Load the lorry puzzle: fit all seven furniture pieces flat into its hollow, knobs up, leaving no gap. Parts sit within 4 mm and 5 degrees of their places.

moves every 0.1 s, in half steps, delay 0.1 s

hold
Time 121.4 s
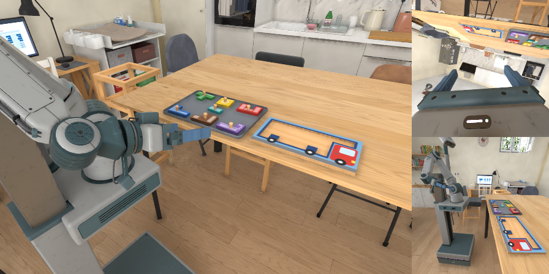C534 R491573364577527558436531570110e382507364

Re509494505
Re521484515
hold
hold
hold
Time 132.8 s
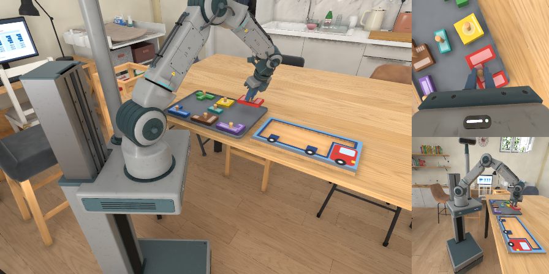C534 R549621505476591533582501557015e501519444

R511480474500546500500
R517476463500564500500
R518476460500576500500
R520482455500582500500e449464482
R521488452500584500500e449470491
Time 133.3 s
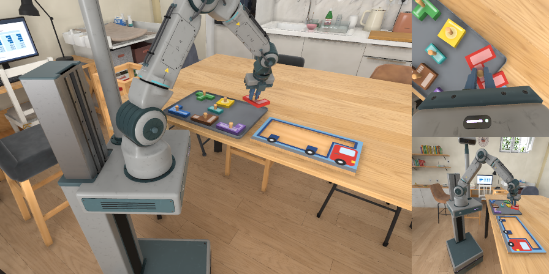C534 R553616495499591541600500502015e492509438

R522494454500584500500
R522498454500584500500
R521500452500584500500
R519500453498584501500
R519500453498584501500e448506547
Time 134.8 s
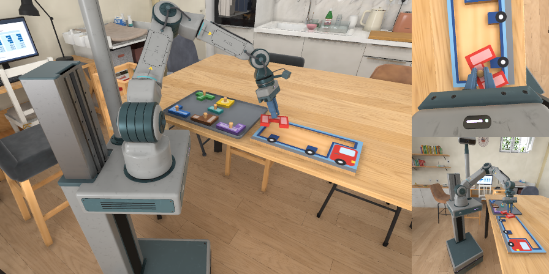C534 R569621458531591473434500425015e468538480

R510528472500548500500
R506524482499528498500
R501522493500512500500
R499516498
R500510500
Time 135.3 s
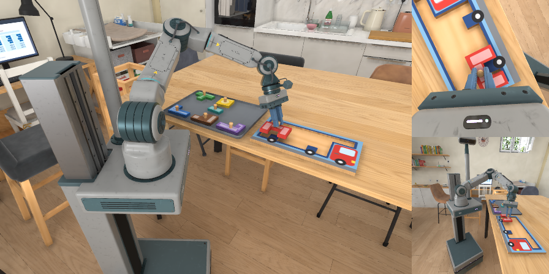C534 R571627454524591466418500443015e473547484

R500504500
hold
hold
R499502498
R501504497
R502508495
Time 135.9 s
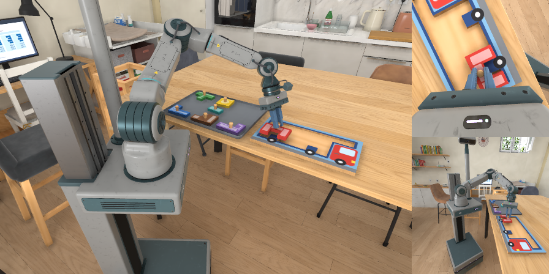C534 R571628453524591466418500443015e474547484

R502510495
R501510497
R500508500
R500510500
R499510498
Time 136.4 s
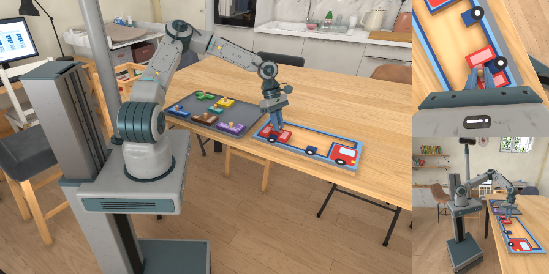C534 R571631453524591466418500443015e475548484

R499510498
R500508500
R500506500
R500506500
R500500500
hold
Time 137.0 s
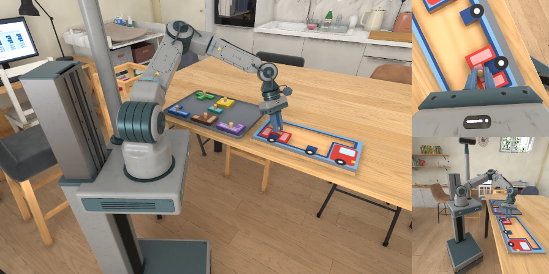C534 R571632453524591466418500443015e475548484

hold
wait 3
R500500500500500500518
hold
hold
hold
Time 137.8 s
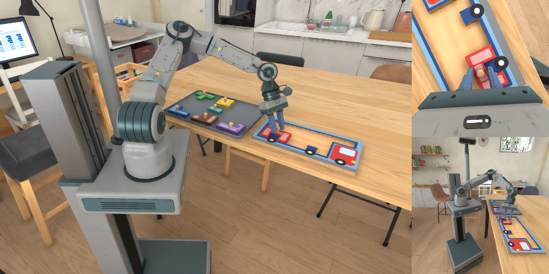C534 R571632453524591466418500443033e475548484

hold
R500494500
R500486500
R499476498501498497500
R497466499501494497500
R488456503500480500500
R478452505500462500512
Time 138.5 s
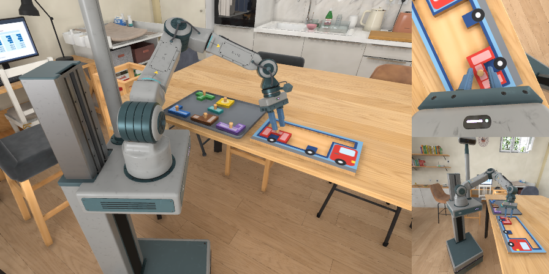C534 R571626453526591467420501440033e472543482

R468454507500442500500
R461458510500426500500
R457466511500418500500e461388410
R457476511500418500500e478390390
R455488512500416500500e501396372
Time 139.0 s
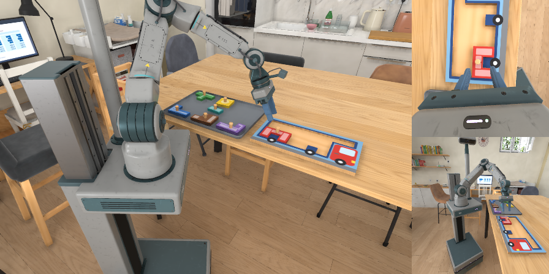C534 R561616455540591488469501405045e462515461

R455496512501416502500
R454498510501416502500
R455498512500416500500
R455496512501418497500
R454496510500418500500
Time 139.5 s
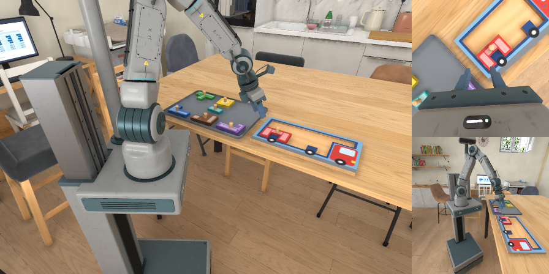C534 R549615458537591519544501410045e470497426

R454500510500418500500
R453504513500416500500
R452510514501414502500e518502490
R453512511501414502500e522506506
R453518511500416500500
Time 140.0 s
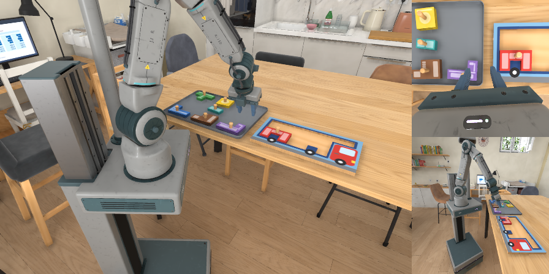C534 R537616461513591539594501465045e475497418

R454522508500416500500
R457522507500424500500
R466522506500438500500
R476520504500458500500
R486518502500476500500
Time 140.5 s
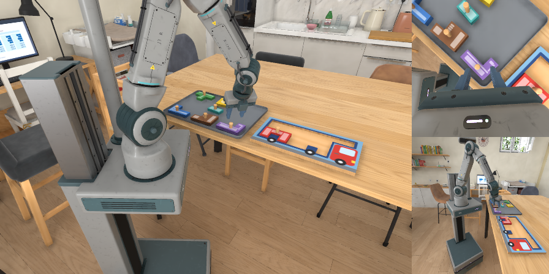C534 R526621463487591539595501530045e482499422

R496514500500490500500
R498510501
hold
hold
hold
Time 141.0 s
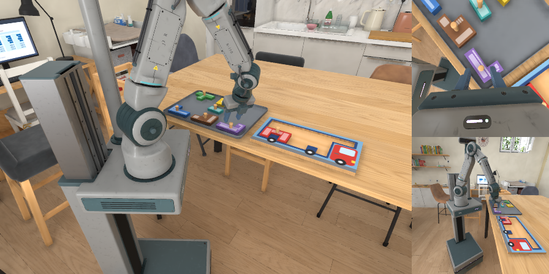C534 R525624463484591538593501537045e484500423

R501506502
R500514504
R499524509
R498530510499500498495
R498530510
R497528508499500498487
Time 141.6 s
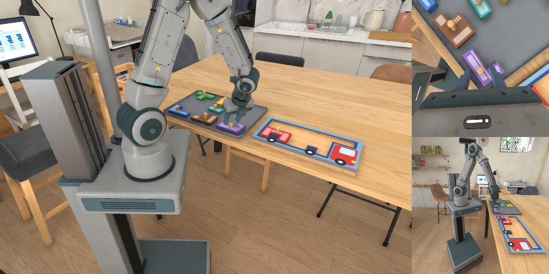C534 R525630465484591538593501537040e488503426

R500520504
R498512501
R500504500
hold
hold
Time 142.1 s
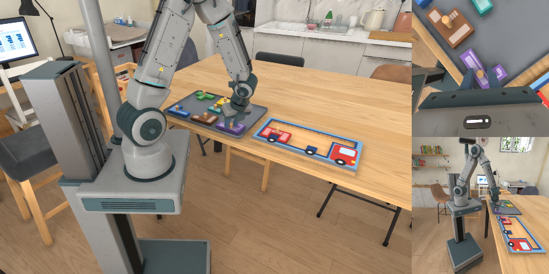C534 R524633466485591538593500537030e490504427

R500500500500500500478
hold
hold
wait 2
R500492500
R500480500
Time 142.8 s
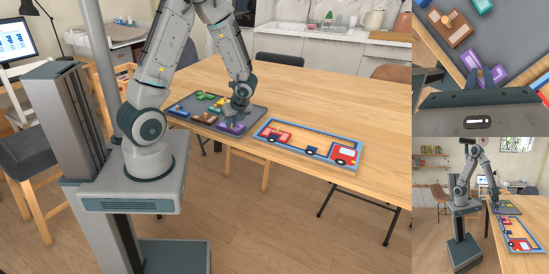C534 R524633466485591537593500537015e490504427

R499464498e471486493
R499454498
R500458500
R500468500
R500482500
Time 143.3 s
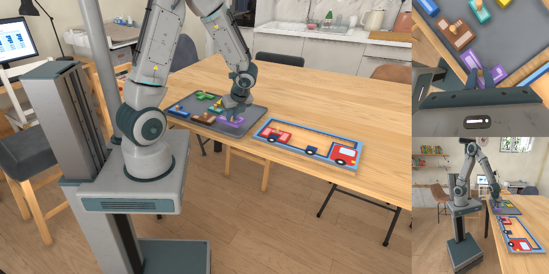C534 R524623466485591537593500537015e483500424

hold
hold
hold
R506496498500504500500
R512490497500510500500
R531482491500526500500
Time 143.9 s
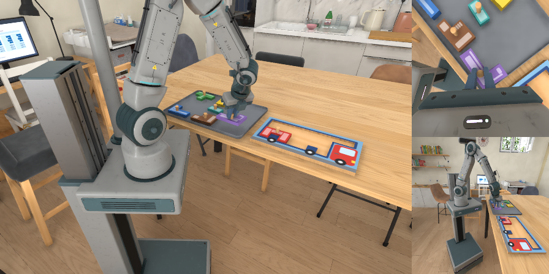C534 R526622466486591538594500534015e482499423

R551478487500544500500
R568478482501560502500
R582478479500572500500
R590482476500578500500
R590486476500580500500e502504514
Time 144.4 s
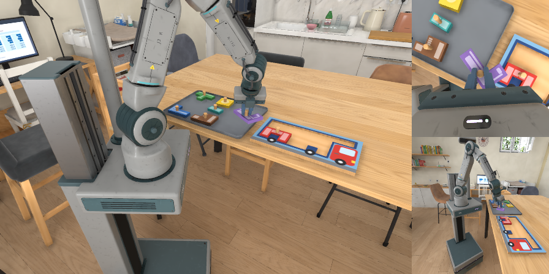C534 R544616461508591540598501479015e481499421

R590494476500580500500e506510526
R590498476500578500500e512514534
R589500474500578500500e514520544
R589500474500580500500e514526559
R590502476500580500500e514534576
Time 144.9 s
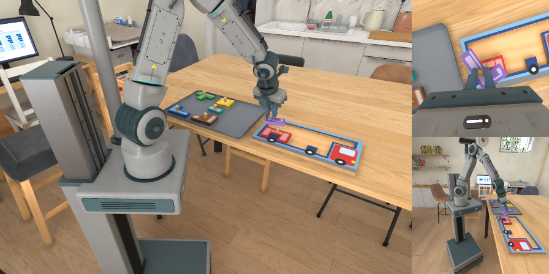C534 R568615455532592525558502419015e484503431

R590502476499580498500e517548593
R589502474499580498500e520562604
R589500474500580500500e524580609
R589500474500580500500
R589502474500580500500
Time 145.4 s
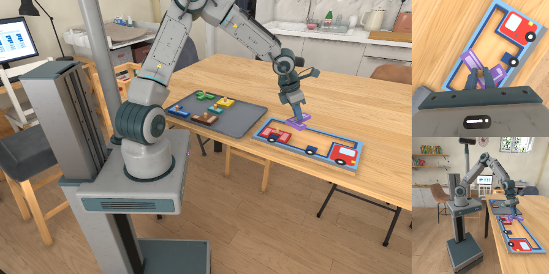C534 R592615448540592497489501401015e490521458

R586504473499580498500
R585508471499580498500
R588514472501580497500
R586518473502578499500
R574524476502566499500
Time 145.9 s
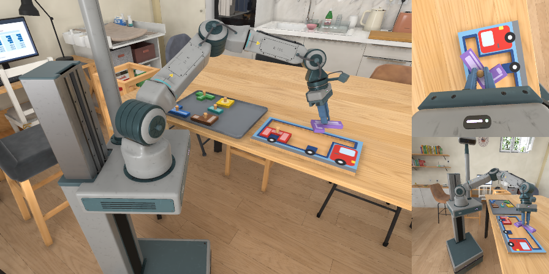C534 R615618442528591470425501433015e511552467

R560526482499554498500
R537526489499534498500
R519526494502518499500
R506524500e511524495
R502520499
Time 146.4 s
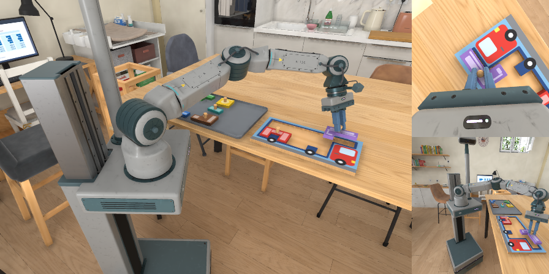C534 R624625439519591464409502458015e525566459

R501516502
R500508500
R498504501
R498502501
hold
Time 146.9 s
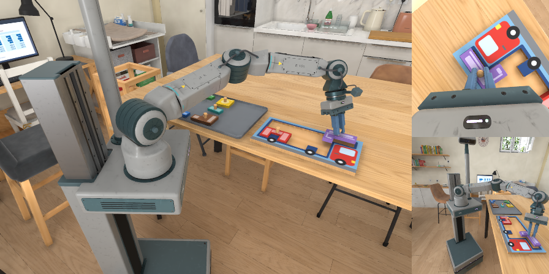C534 R624628439519591464410502457015e525568459

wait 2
R497502499498500501500
R497506497498502501500
R497508497
R499510498
R498512501
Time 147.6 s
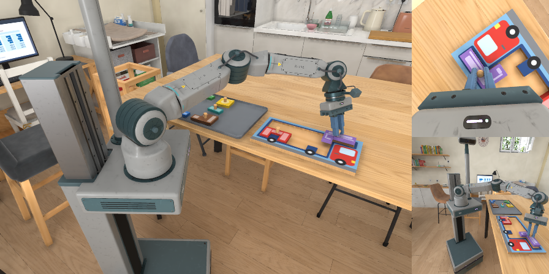C534 R623629439518591463409501458015e525569460

R500512500
R500510500
R499510498
R500508500
R500506500
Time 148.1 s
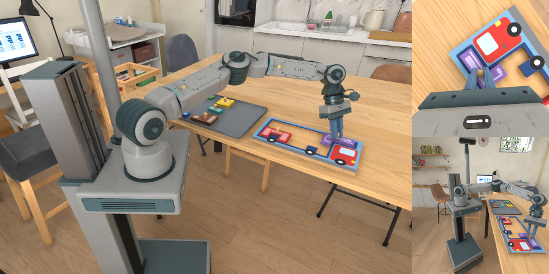C534 R623632439518591463409501458015e525570460

hold
hold
R499502498500500500518
hold
hold
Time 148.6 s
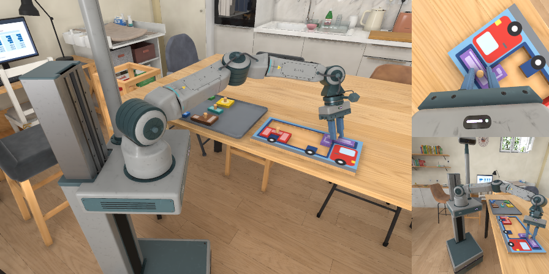C534 R623633439518591463409501458033e525570460

hold
R500496500
R500490500
R498478501500498500500
R494466502500496500500
R482458508500484500500
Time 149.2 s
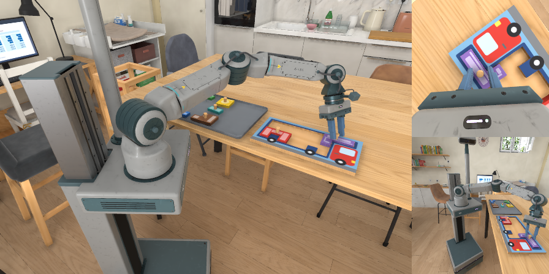C534 R623630439518591463410501457033e524568460

R461454516500468500500
R438452528500448500512
R417456535500432500500e389394546
R403464538500424500500e383384527
R398474540500420500500e390378496
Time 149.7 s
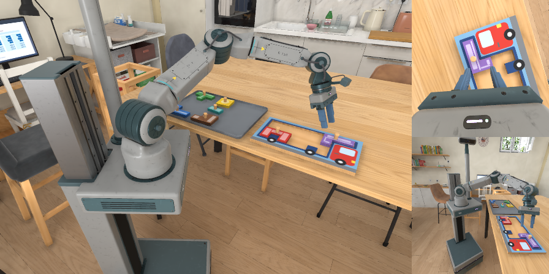C534 R608618445532591475436501423045e500543470

R398486540499418503500
R400496540499418503500
R400498540499418503500
R398498540498418501500
R398498540498418501500
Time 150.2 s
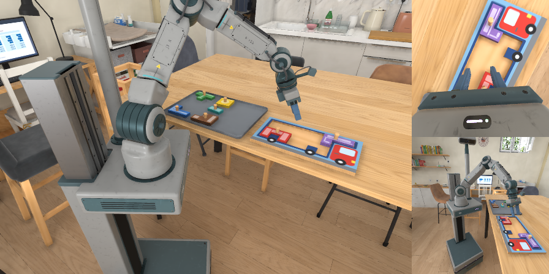C534 R581615456541591503506501400045e481513452

R398500540501418502500
R400500541501418502500e484450409
R400498540500418500500
R398500542498418501500
R398500540498418501500
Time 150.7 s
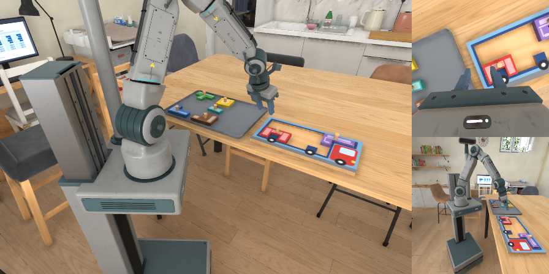C534 R554615466528591529572500431045e476500429

R398502540499418503500
R397504539501418502500
R397508539501418502500
R399512538498418501500e494500507
R399516538498418501500e497504519
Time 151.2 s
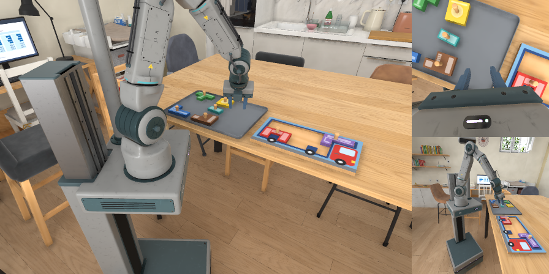C534 R526617476501592540600500499045e474498424

R397518539500420500500e501506523
R408520534500426500500e504508524
R421520529500438500500e504510526
R444520521498454501500
R468516511501474502500
